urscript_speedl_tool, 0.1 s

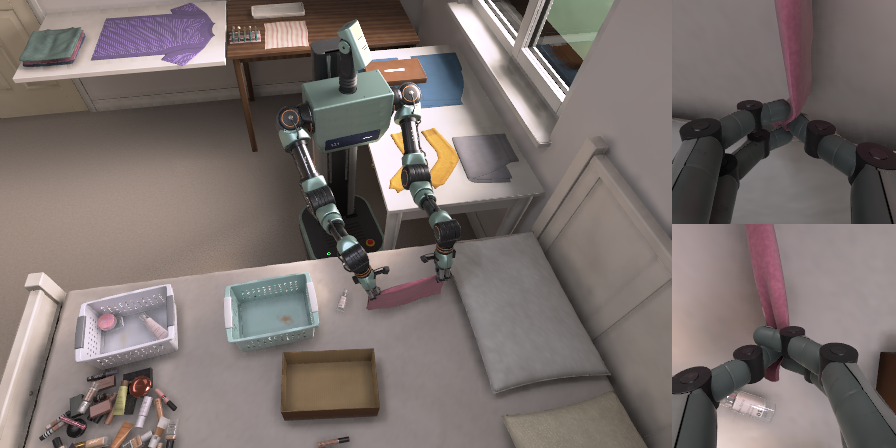R 142 1357 719, 35 93 -5, 15 -11 -98, 0, tips 0 -10 141, 12 -13 140, -12 3 143. L 383 1357 784, 6 98 -18, -14 19 97, 0, tips 0 12 142, 12 -4 142, -12 0 145. Base. Camera 2131, 0 80 61, 100 0 0

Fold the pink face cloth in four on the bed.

speedl(in_tool([-0.044, -0.104, 0.090, 0.13, 0.06, -0.06]), a=5) # right
rq_move(255) # right
set_thumb([0.000, 0.000, 0.000]) # right
set_index([0.000, 0.000, 0.000]) # right
set_middle([0.000, 0.000, 0.000]) # right
speedl(in_tool([0.012, 0.114, 0.089, -0.16, 0.09, -0.05]), a=5) # left
rq_move(255) # left
set_thumb([0.000, 0.000, 0.000]) # left
set_index([0.000, 0.000, 0.000]) # left
set_middle([0.000, 0.000, 0.000]) # left
set_base([0.000, 0.000, 0.00])
